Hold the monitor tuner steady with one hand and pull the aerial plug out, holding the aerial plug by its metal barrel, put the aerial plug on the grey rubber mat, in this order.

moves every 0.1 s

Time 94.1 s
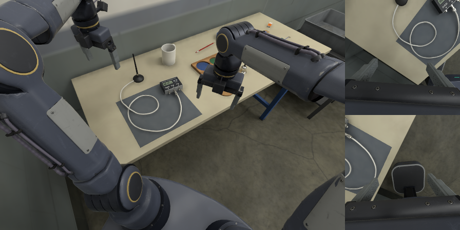C555 R538612344500600500591500459110e573540274 L439595374500600500591500459110e440533296

R500499499500500500460 L501499499
R498500502501498500460 L505501502499498500500
R494502508502495501460 L513505507498495499500
R487505517504492502500 L524510514497492498500
R481508526505488502500 L534516522495488498500
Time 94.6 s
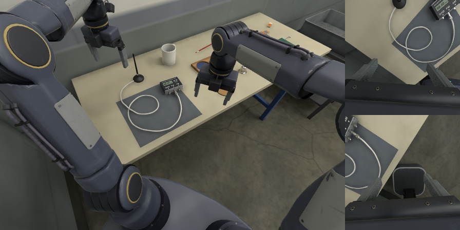C555 R534614349498600504594503467087e571542277 L446598379502600496594497467110e441535301

R478510530506485502460 L538519526494486498500
R477512531507485502460 L541520526493485498500
R478512529508485501462 L540520524493485499500
R478513529508485501500 L541522524493485499500
R479514529508485501500 L540523524494485499500
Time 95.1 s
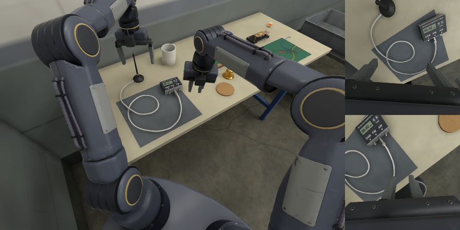C555 R522621366493599515600507496028e565550289 L468610394507598484600492496110e451545323

R479516529508485501500 L539525523493485500500
R480518528508485500500 L539527522493485500500
R481521527508485500500 L539529521493485500500
R482523525508485500500 L537531518493486500500
R485525523509486499500 L535534515492486501500
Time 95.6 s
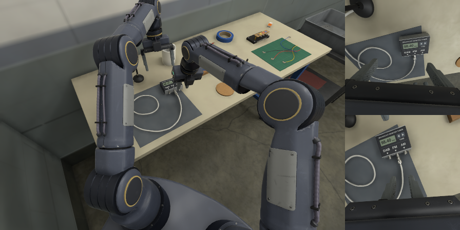C555 R511633382488596526596506526028e558561299 L489627405513595472597495525110e465565343

R488526519509487499500 L529535509493487501500
R490525514507488499500 L524535503494488501500
R493521510506491499500 L516529499495490501500
R497514506505494499500 L508520497496494501500
R499508501503496500500 L504511496498497500500
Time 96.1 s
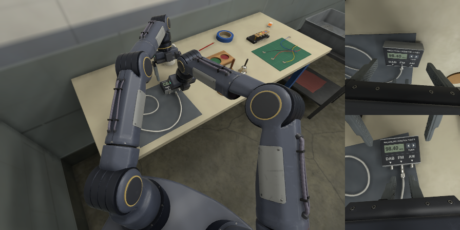C555 R507644388484593534590500543028e556569304 L498642407516592465591500542110e472582351

L502504497
hold
R500499499
hold
L500499498
hold
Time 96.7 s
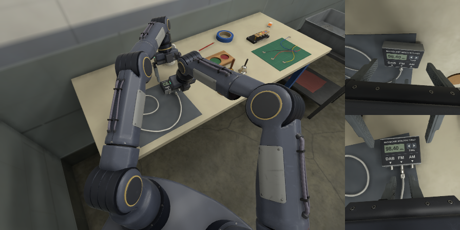C555 R507645388484593534590500543028e556569304 L498643407517592465591500542110e472582351

hold
R501498497
hold
hold
hold
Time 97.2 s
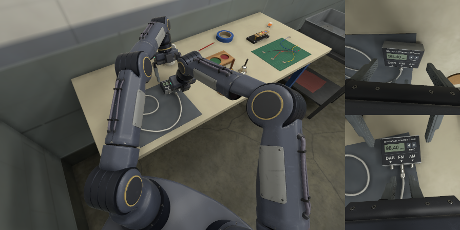C555 R507645388484593534590500543028e557569304 L498643407516592465591500542110e472582351

R499503501 L502507496
R498507504 L503515493
R498511505 L504519491500499500500
R498514504500501500500 L504520490
R498515503 L503517491
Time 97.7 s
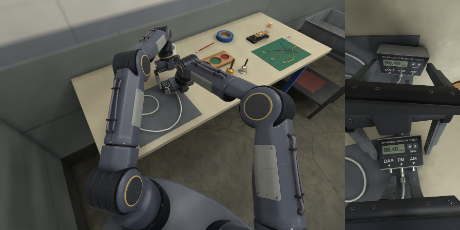C555 R505650391484593534591500542028e555573306 L500652403517592465590500543110e471579350

R499512502 L502510494501500500465
R500509501 L501504497
R500505500500500500500
R500502500
hold
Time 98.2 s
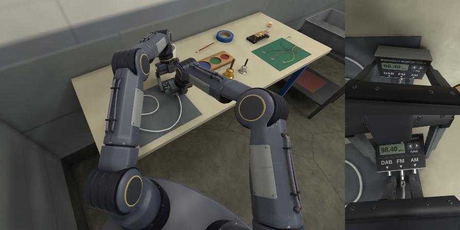C555 R505654392484593534591500542028e553576307 L500654403517592466590500543100e471579350

hold
R501499498500500500472
hold
hold
hold
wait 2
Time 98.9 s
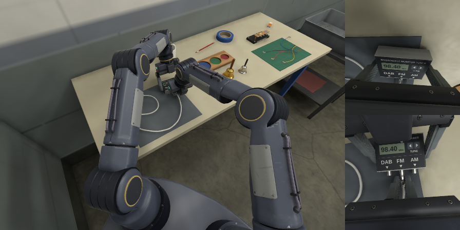C555 R505654391484593533591500542011e553576307 L500654403517592466590500543099e471579350

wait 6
L501498497
hold
hold
hold
R501499498
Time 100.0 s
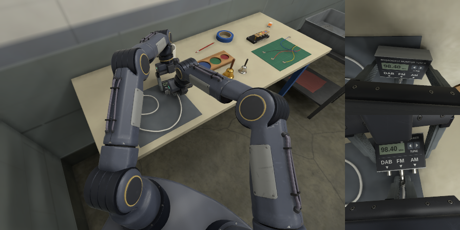C555 R505654391484593533591500542011e553576307 L500654403517592466590500543099e470578349

R502499496
R503499493
R504499491
R505499488e509495498
R506500485
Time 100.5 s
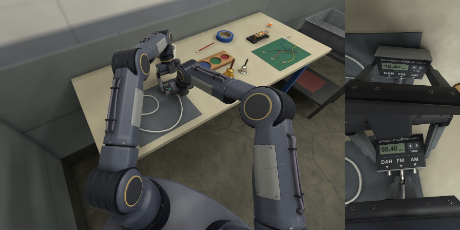C555 R506654390484592535591500542011e556574306 L501654401517591464591500543099e471578349

R507500483
R507500484
L500498500500500500500
R501499497
L500499498
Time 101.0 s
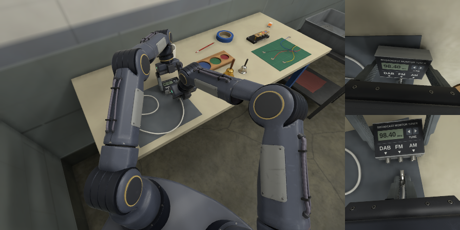C555 R508654385484593533591500542011e559570304 L500654403517592465590500543099e471579350

hold
hold
R500499495500502500500
R500499491500505500500
R499499487500507500500
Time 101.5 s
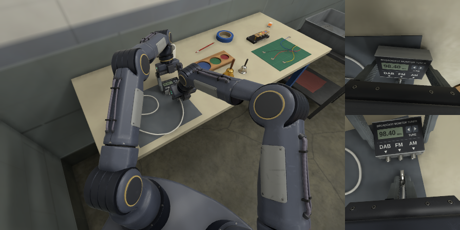C555 R508654384485593534591500540011e558569303 L500654402517592465590500543099e471578350

R499499485500508500500
R499501485500507500500
R499501488500506500500
R500502492500505500500
R501502495
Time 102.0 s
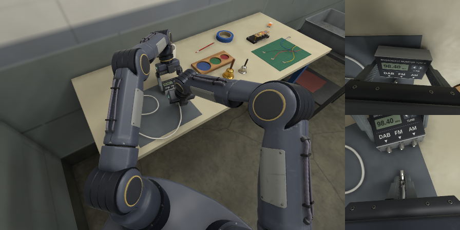C555 R508655377490593535596500527011e555563300 L500654403517592465590500543099e471578350

R501501497500502500500
R500500498
hold
hold
R501499499501499500523 L501498498500500500510
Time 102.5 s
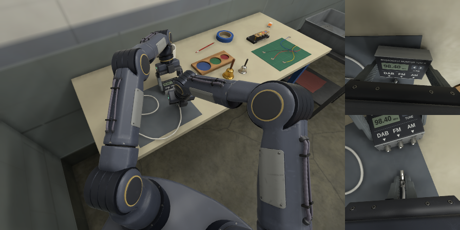C555 R508656377490593536597500526011e554563300 L500654402517592465590500543099e471578350

hold
R501499499500500500500
R500499499 L500498499
hold
hold
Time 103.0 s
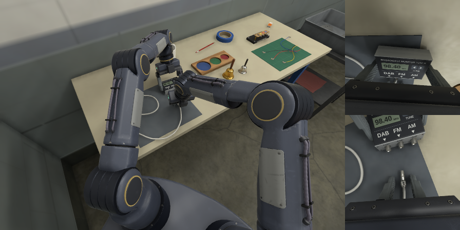C555 R508656377490593536597500526034e554563300 L500654402517592465590500543099e471579350

hold
hold
hold
hold
R501498498 L500498499
R501492496 L499493501
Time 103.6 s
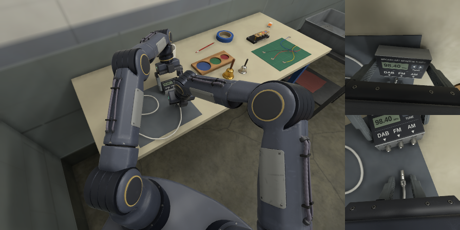C555 R508655376490593536597500526034e554563300 L500653403517592465590500543109e471579350

R503484492 L498485503
R506478482 L497474506
R509475473 L496465508
R511475466 L496461508
R511478464 L497461507
